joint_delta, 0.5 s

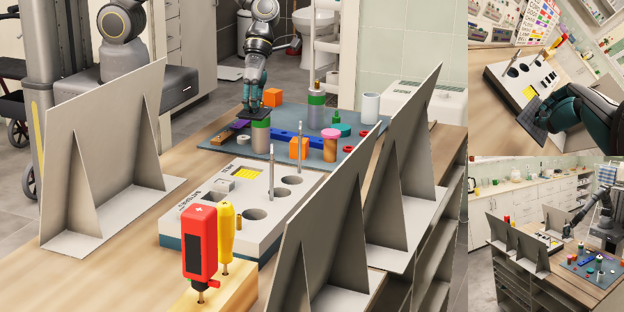R joints -10 27 -15 102 -37 53 104, 493 -117 172, -1 1 -100, 10 -99 -2, 12, tips 13 26 104, 17 51 105, 3 51 106. Torso joints 582. Base. Camera 1144 -1468 689, -43 82 -39, 89 46 -1

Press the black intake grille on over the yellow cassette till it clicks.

R641685503330525440443488t501517494i500490496m501493497 B500500500
